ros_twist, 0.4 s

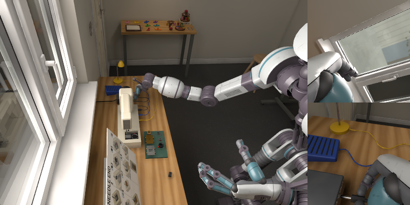R 787 -677 22, 42 20 -89, -12 -95 -28, 2, tips 24 40 133, 27 70 136, 9 56 79. L 574 308 591, 37 -93 6, -90 -33 28, 119, tips 21 14 152, 30 -130 154, 6 -130 154. Base. Camera 858 675 1136, -13 -75 -65, -99 12 5

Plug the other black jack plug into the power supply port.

right_twist: {linear: {x: 0.023, y: 0.001, z: -0.002}, angular: {x: 0.00, y: 0.05, z: -0.17}}
right_gripper: {position: 0.000}
right_thumb: {thumb_x: 0.004, thumb_y: 0.022, thumb_z: -0.010}
right_index: {index_x: 0.004, index_y: -0.021, index_z: -0.011}
right_middle: {middle_x: 0.000, middle_y: 0.000, middle_z: 0.002}
left_twist: {linear: {x: 0.000, y: 0.000, z: 0.000}, angular: {x: 0.00, y: 0.00, z: 0.00}}
left_gripper: {position: 0.119}
left_thumb: {thumb_x: 0.000, thumb_y: 0.000, thumb_z: 0.000}
left_index: {index_x: 0.000, index_y: 0.000, index_z: 0.000}
left_middle: {middle_x: 0.000, middle_y: 0.000, middle_z: 0.000}
cmd_vel: {linear: {x: 0.000, y: 0.000}, angular: {z: 0.000}}
